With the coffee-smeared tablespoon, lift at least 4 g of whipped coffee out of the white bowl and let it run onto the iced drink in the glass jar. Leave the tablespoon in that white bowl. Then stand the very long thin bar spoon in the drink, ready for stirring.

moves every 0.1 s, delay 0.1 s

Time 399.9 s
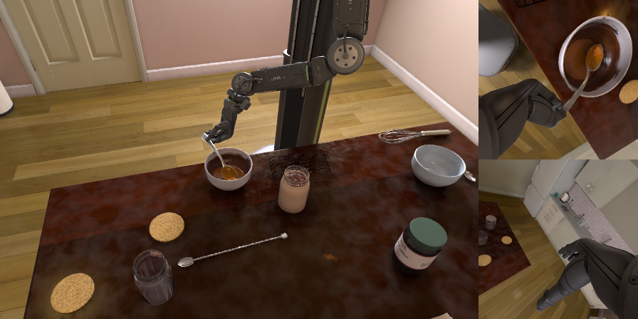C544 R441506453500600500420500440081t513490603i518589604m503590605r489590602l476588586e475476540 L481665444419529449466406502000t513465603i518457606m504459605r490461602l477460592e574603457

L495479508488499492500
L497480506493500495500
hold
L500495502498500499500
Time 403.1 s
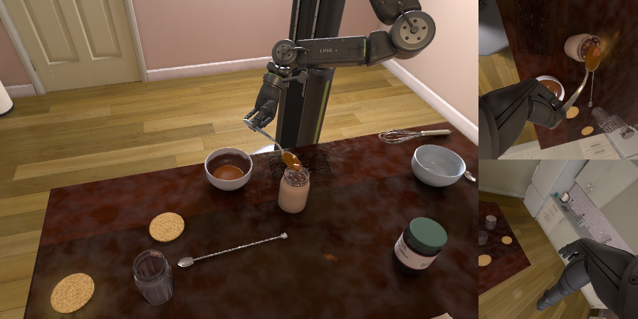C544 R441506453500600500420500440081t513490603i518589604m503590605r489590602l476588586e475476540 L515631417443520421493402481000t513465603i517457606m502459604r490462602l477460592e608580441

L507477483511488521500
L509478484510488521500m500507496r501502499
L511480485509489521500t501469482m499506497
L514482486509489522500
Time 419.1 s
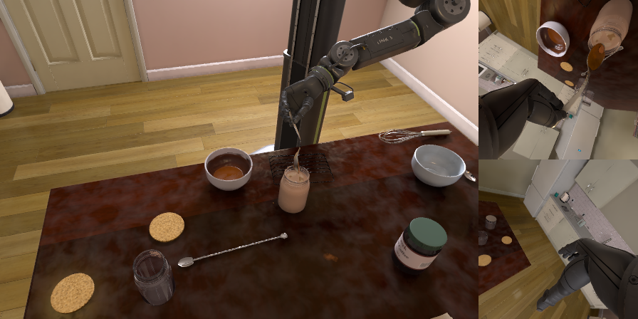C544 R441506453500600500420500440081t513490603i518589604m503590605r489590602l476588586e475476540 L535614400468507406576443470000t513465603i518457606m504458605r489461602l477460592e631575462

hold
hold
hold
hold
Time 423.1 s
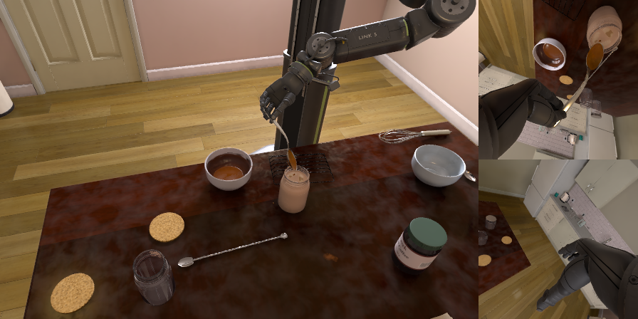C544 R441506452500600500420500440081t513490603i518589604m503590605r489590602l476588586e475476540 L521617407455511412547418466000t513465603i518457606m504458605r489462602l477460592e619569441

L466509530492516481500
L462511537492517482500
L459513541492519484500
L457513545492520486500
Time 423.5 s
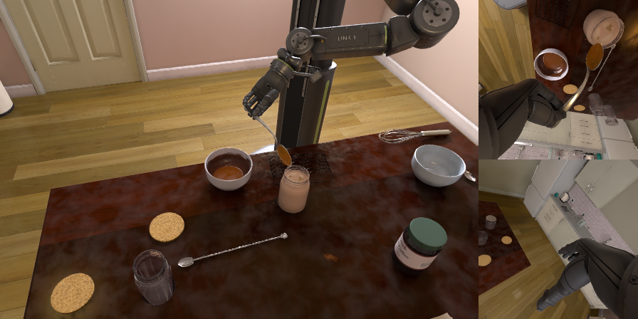C544 R441506453500600500420500440081t513490603i518589604m503590605r489590602l476588586e475476540 L511620415444515419523408468000t513465603i518457606m504458605r489462602l477460592e609578439

L456514546493521488500
L454513548495521492500
L454514548498522495500e463528510
L453515548500522499500
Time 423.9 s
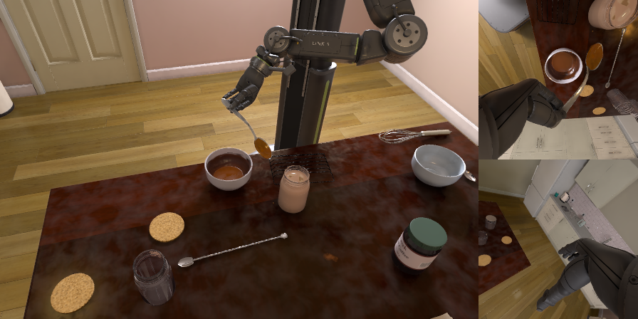C544 R441506453500600500420500440081t513490603i518589604m503590605r489590602l476588586e475476540 L496625429429517431505404472000t513465603i518457606m504458605r489462602l477460592e597588441

L457519545501521500500
L464525538501519501500
L474534528500514500500
L484543517499510499500
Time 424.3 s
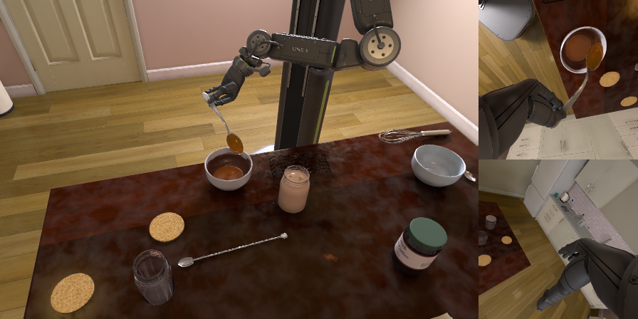C544 R441506453500600500420500440081t513490603i518589604m503590605r489590602l476588586e475476540 L482632444415517450498404471000t513465603i518457606m504458605r489462602l477460592e588594445

L493552507497505498500
L500557501496503497500
L503557498495501497500
L505551497496501497500
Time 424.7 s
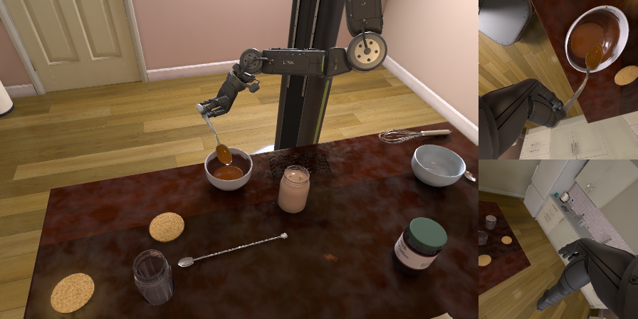C544 R441506453500600500420500440081t513490603i518589604m503590605r489590602l476588586e475476540 L480649445413517453494403475000t513465603i518457606m504458605r489462602l477460592e584598449

L504542498496500497500
L503532499497500497500
L502523500
L502516500498500498500
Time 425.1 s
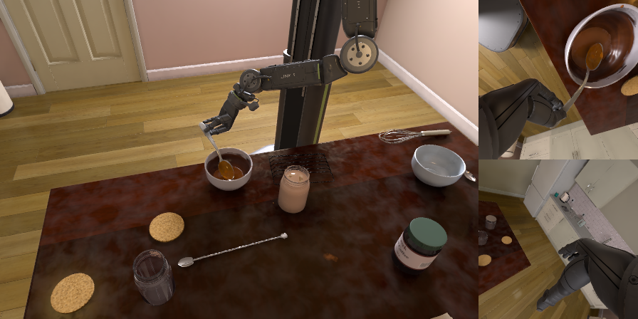C544 R441506453500600500420500440081t513490603i518589604m503590605r489590602l476588586e475476540 L481660444414518453492403478000t513465603i518457606m504458605r489462602l477460592e582601453

L501510501
hold
hold
hold
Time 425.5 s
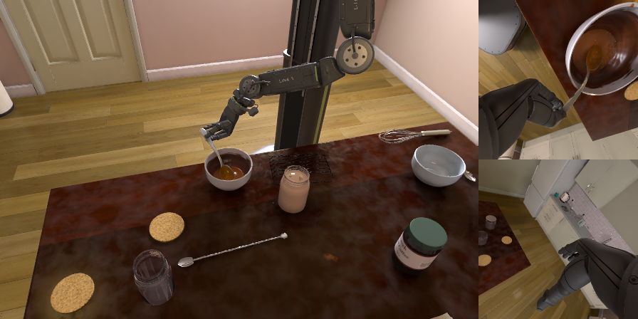C544 R441506453500600500420500440081t513490603i518589604m503590605r489590602l476588586e475476540 L481663444414518452491403479000t513465603i518457606m504458605r489462602l477460592e581601454

hold
Lt499483492i498516492m500504498r501503498
Lt500499500i500501500m500501500r500501500
Lt500501500i500499500m500499500r500499500l500499500
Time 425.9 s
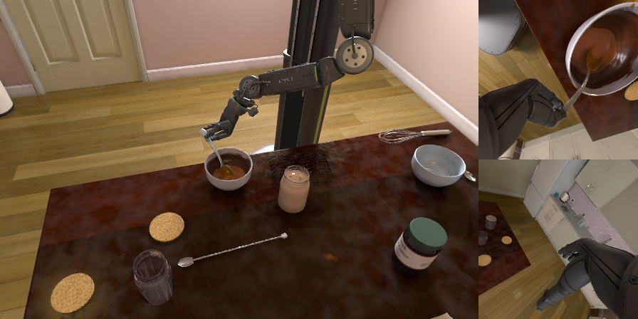C544 R441506453500600500420500440081t513490603i518589604m503590605r489590602l476588586e475476540 L481664444414519452491403479000t514466604i518456606m504458605r489461602l477460592e581601454

Lt499501500i500499500m500498500r500498500l500498500
Lt499501499i500496500m500497499r500497500l500497500
Lt499502500i500496500m500497500r500497500l500496500
Lt499508500i500488499m500490501r500489500l499486501
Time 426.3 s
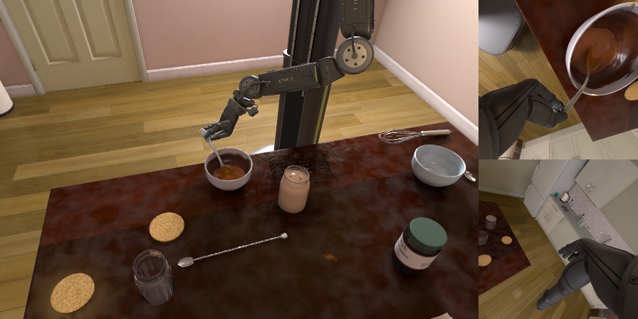C544 R441506453500600500420500440081t513490603i518589604m503590605r489590602l476588586e475476540 L481664444414519452491403479001t514469604i518455606m504456604r489459602l477458592e581601454

Lt499516500i500480497m500486501r499478501l500484500
Lt499514500i500483497m499486500r500482500l500485500
Lt500507500i500491499r501490499
Li500499501r501497499l501494500
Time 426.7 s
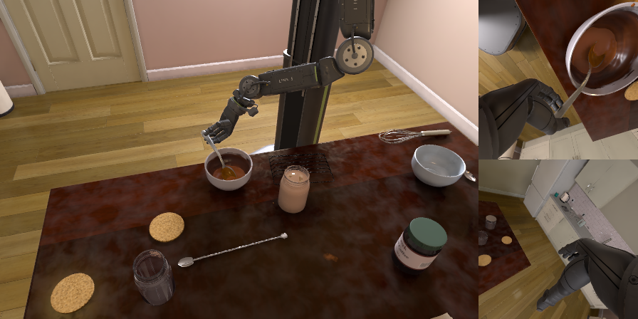C544 R441506453500600500420500440081t513490603i518589604m503590605r489590602l476588586e475476540 L481664444414519452491403479032t513483604i518437604m504441605r489440602l476440592e581601454

hold
hold
hold
hold
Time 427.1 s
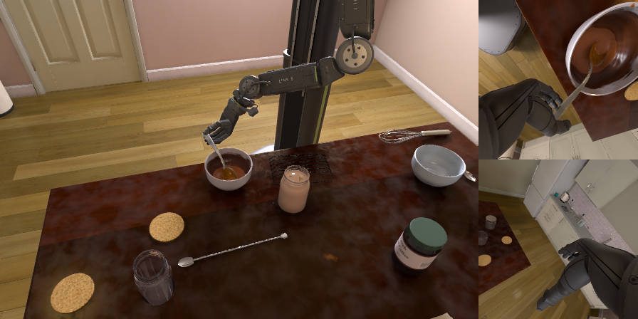C544 R441506453500600500420500440081t513490603i518589604m503590605r489590602l476588586e475476540 L481664444414519452491403479031t513483604i518439605m503439605r490439602l477437592e581601454

hold
L503500502
L506499504
L512499507e511501506
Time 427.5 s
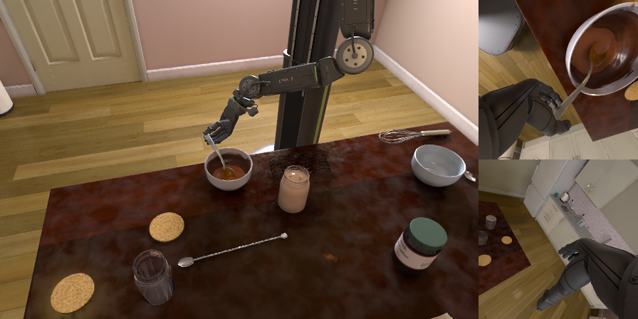C544 R441506453500600500420500440081t513490603i518589604m503590605r489590602l476588586e475476540 L481664444414519452491403479031t513483604i518439605m503439605r490439602l477437592e582601454

L520499512
L525495515
L527487516
L525473514
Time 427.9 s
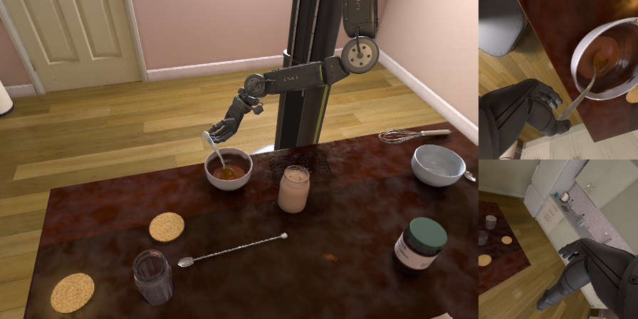C544 R441506453500600500420500440081t513490603i518589604m503590605r489590602l476588586e475476540 L488662448414519452490403479031t513483604i518439605m503439605r490439602l477437592e588601456

L522458512
L518445511
L516437510
L513443509
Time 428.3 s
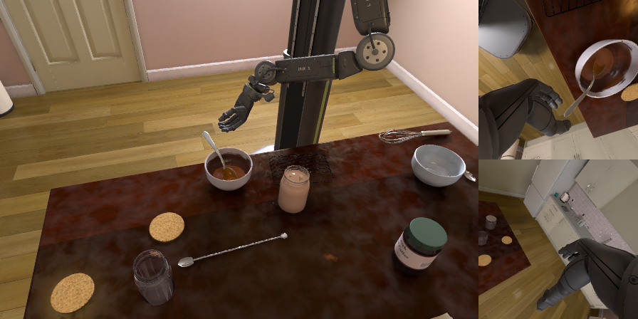C544 R441506453500600500420500440081t513490603i518589604m503590605r489590602l476588586e475476540 L494651451414519452490403479031t513483604i518439605m503439605r490439602l477437592e596596452

L509461506
hold
hold
hold
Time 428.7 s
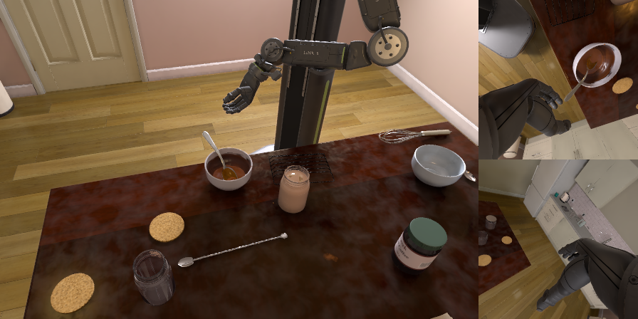C544 R441506453500600500420500440081t513490603i518589604m503590605r489590602l476588586e475476540 L496639452414519452490403479031t513483604i518439605m503439605r490439602l477437592e599593449

hold
hold
L500499501500499500500
L499498496501496501500
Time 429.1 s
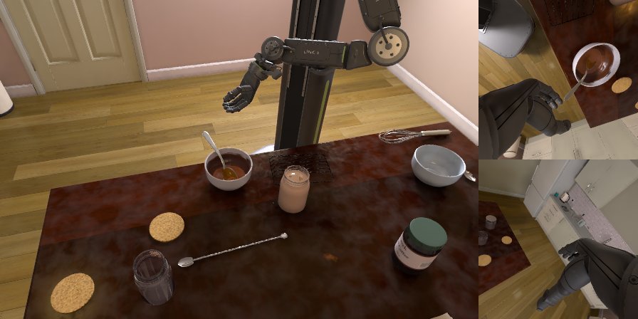C544 R441506453500600500420500440081t513490603i518589604m503590605r489590602l476588586e475476540 L496639452414519452491403479031t513483604i518439605m503439605r490439602l477437592e599593449

L496497488503491504500
L493495476505483507500
L491492464508474511500e491506503
L490489451511466515500e487507502
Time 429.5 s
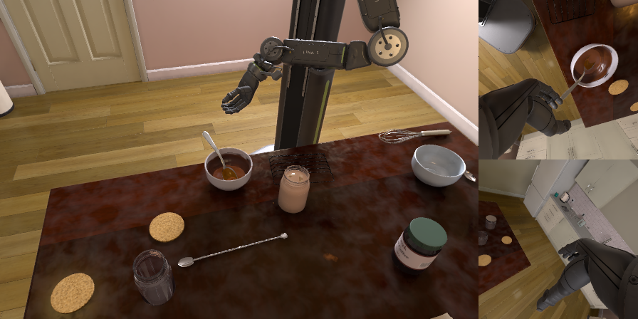C544 R441506453500600500420500440081t513490603i518589604m503590605r489590602l476588586e475476540 L495638448419517444497403475031t513483604i518439605m503439605r490439602l477437592e598594450

L490486440514458520500e484507501
L493484431517451525500e481509503
L496482425519444531500e479509504
L502481421521439537500e476510505
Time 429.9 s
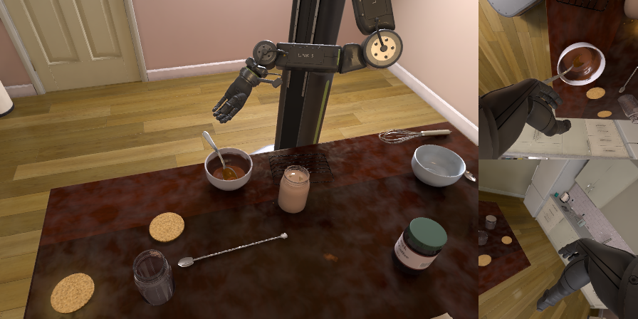C544 R441506452500600500420500440081t513490603i518589604m503590605r489590602l476588586e475476540 L493633425453514413536413467031t513483604i518439605m503439605r490439602l477437592e593597451

L507480420523435543500e474510506
L514481420524433548500e473510506
L519484423524431554500e472510506
L524488428523430557500e471509506
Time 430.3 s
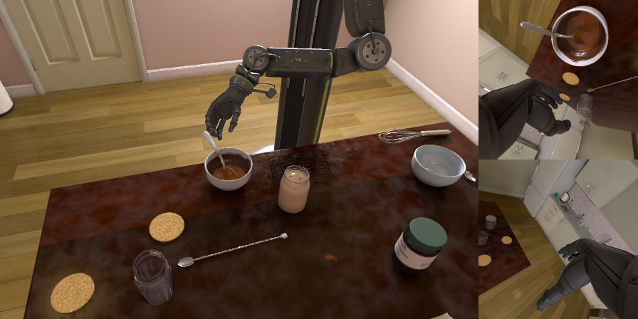C544 R441506453500600500420500440081t513490603i518589604m503590605r489590602l476588586e475476540 L497629402504526403581443488031t513483604i518439605m503439605r490439602l477437592e585600452

L528492434521430560500e471508507
L530496441518431561500e471507507
L531500449515433561500e471506507
L532504457512436559500e473505507
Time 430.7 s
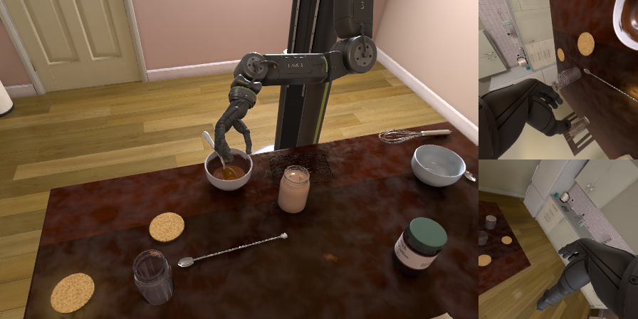C544 R441506452500600500420500440081t513490603i518589604m503590605r489590602l476588586e475476540 L506628382540562432588497548031t513483604i518439605m503439605r490439602l477437592e576602454

L531508464509439555500e474504507
L530511471507443550500e476503506
L527512477505448545500e477502505
L525513483504454539500e480501505
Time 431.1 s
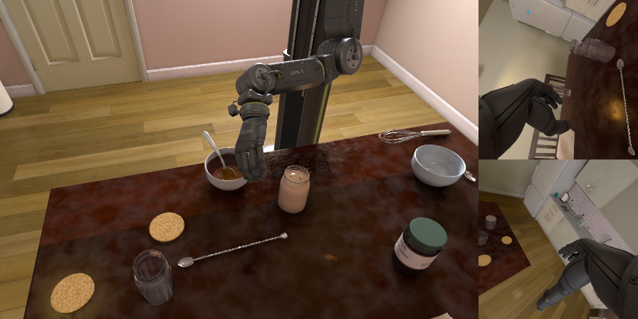C544 R441506453500600500420500440081t513490603i518589604m503590605r489590602l476588586e475476541 L516632371525591467525527593031t513483604i518439605m503439605r490439602l477437592e569603456

L521512488502460532500e483500504
L517511492501468525500e486500503
L513509495500476518500
L508505498500485511500
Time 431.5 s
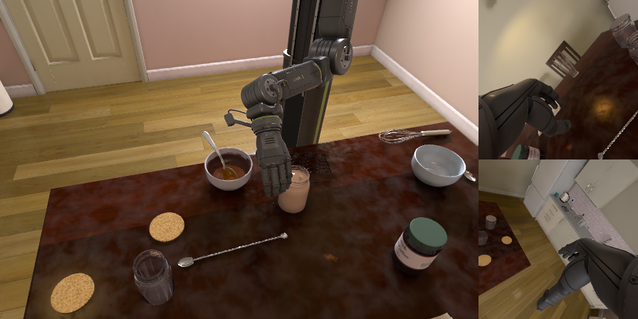C544 R441506453500600500420500440081t513490603i518589604m503590605r489590602l476588586e475476541 L521636367507597475480525595031t513483604i518439605m503439605r490439602l477437592e565603458

L505502499500492506500
hold
hold
L500499502
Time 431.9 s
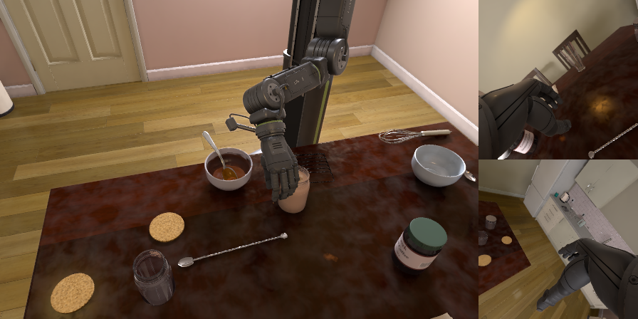C544 R441506453500600500420500440081t513490603i518589604m503590605r489590602l476588586e475476541 L523637367503597476472524593031t513483604i518439605m503439605r490439602l477437592e564603458

hold
hold
R500500502
R500505502e499507498 L500504501e499505498
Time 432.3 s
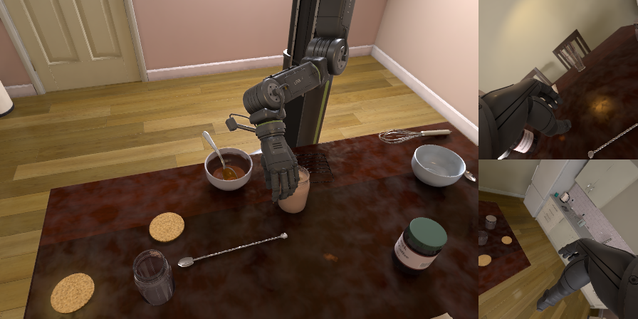C544 R441506453500600500420500440081t513490603i518589604m503590605r489590602l476588586e475476541 L522637367503597476472524593031t513483604i518439605m503439605r490439602l477437592e564603458

R500514502e499516498 L500513501e499513498
R501524502e499524499 L500523501e499521498
R501531502e498528500 L500531501e498526499
R500532502e498529500 L500532501e498528499
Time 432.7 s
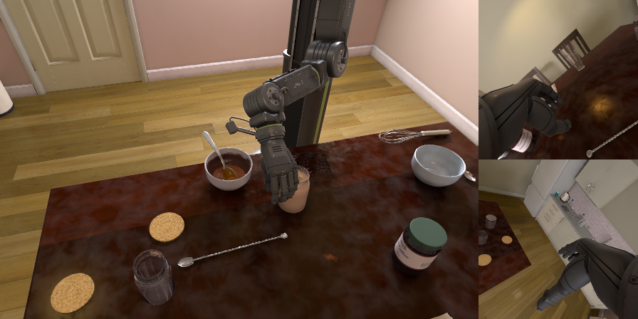C544 R441512452500600500420500440081t513490603i518589604m503590605r489590602l476588586e475481541 L522643367503597476472524593031t513483604i518439605m503439605r490439602l477437592e564608458

R500530503e499529499 L501530502e498528500
R500525503e500530498 L501525502e499528499
R501518503e501527497 L501517502e499525498
hold
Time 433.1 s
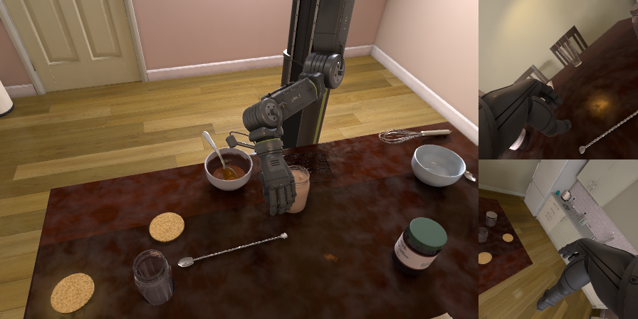C544 R441520453500600500420500440081t513490603i518589604m503590605r489590602l476588586e474490541 L522651367503597476472524593031t513483604i518439605m503439605r490439602l477437592e564617458

hold
hold
hold
hold
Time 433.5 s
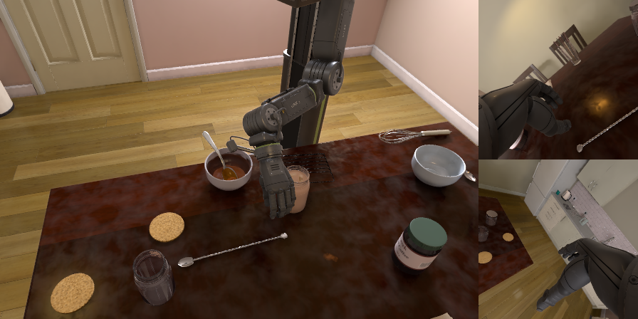C544 R441522453500600500420500440081t513490603i518589604m503590605r489590602l476588586e475492541 L523652367503597476472524593031t513483604i518439605m503439605r490439602l477437592e564619458

Lt500501501i500498501
Lt500507502i499491502m500509495r500505498l500501499
Lt500517501i497481501m501520481r501519487l502514495
R500499502 Lt500524499i496477498m502523465r502527470l505528482
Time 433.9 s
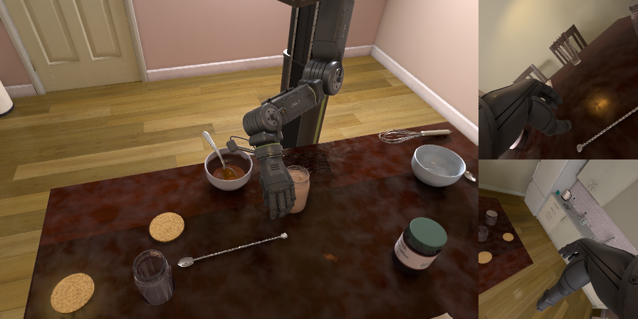C544 R441522453500600500420500440081t513490603i518589604m503590605r489590602l476588586e475492541 L522652367503597476472524593035t513486606i517433607m503444602r490441601l477438592e564619458

Lt500521498i496482497m501515467r502521462l505528467
Li498490497m501505478r501510470l502515467
Li499496499m501501492l500503477
Lm500500496l500499490
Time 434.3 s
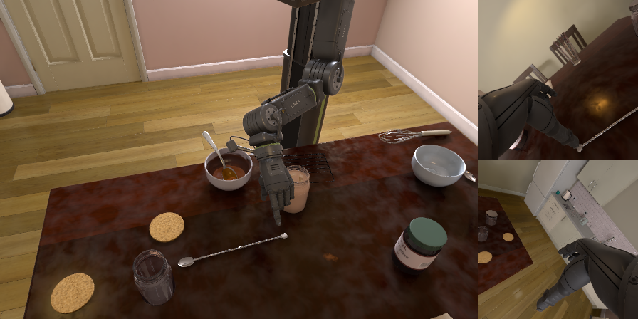C544 R441522453500600500420500440081t513490603i518589604m503590605r489590602l476588586e475492540 L523652367503597476472524593059t513509604i513412604m505464566r492467561l482468557e564619458

Lm500500497r500500496l501500495
Lt500501500r500499496
Lr500500498
L500501501t500492500i499505501r500499499
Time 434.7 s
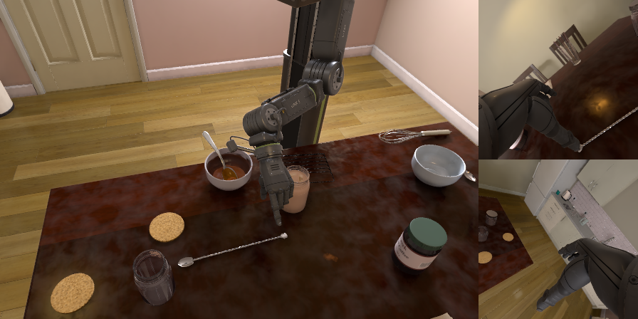C544 R441522453500600500420500440081t513490603i518589604m503590605r489590602l476588586e475492540 L523653367503597476472524593061t513511603i513411604m505464562r492467556l482467550e564619458

L500506501502500500500t500488496i499510498
L500515501504500501500t500488495i500512494
L500525501507499502500t500489488i500510489
L501533501509499503500t500488490i500510488
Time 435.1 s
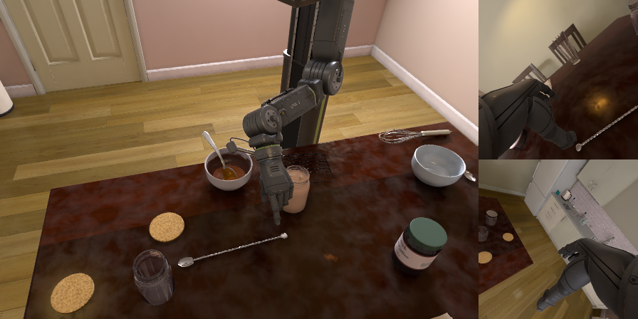C544 R441522453500600500420500440081t513490603i518589604m503590605r489590602l476588586e475492540 L522655367503598478472522594041t513498600i513424602m505464562r492466556l482467550e564619457

L500537501510500503500t500489492i500510492
L500538501511500503500t501490496i501511496
L500539501511500503500t501490499i501509499
L501536501510500503500i501503500
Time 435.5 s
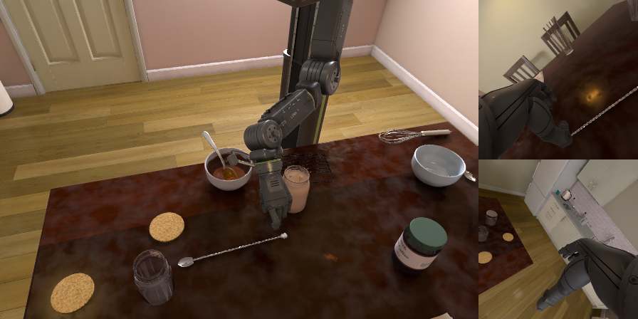C544 R441522453500600500420500440081t513490603i518589604m503590605r489590602l476588586e475492540 L522667367500599489471511595022t514485591i513437592m505464562r492466556l482467550e561617455

L501531501509500503500t500496499i501504498m500500499r500500499l500500499
L501522502506500503500t499505500i500502500m500499500l499500500
Lt500502500i500505500m500500501l500500501
L500505502t500499500m500500501l500500501
